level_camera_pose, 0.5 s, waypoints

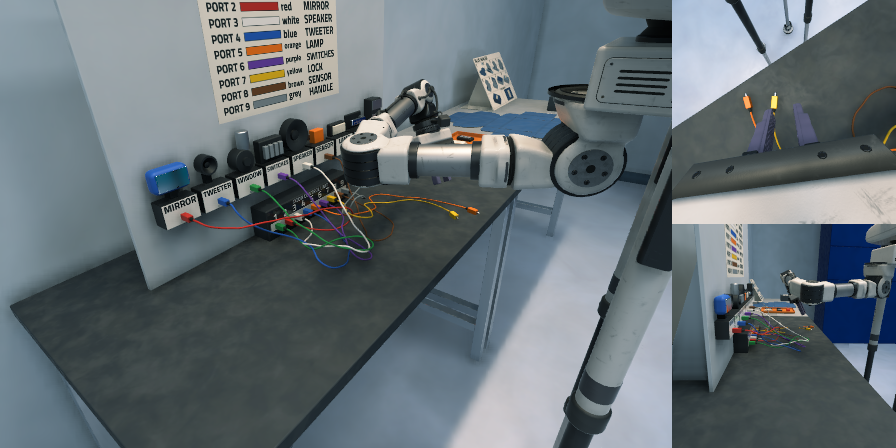R 262 386 962, 26 88 -40, -84 0 -54, 27. Base. Camera 497, -2 47 88, 100 4 0
R565597491526588460416500446027 B500500500

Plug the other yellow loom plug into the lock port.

R574606490511588454403500477027
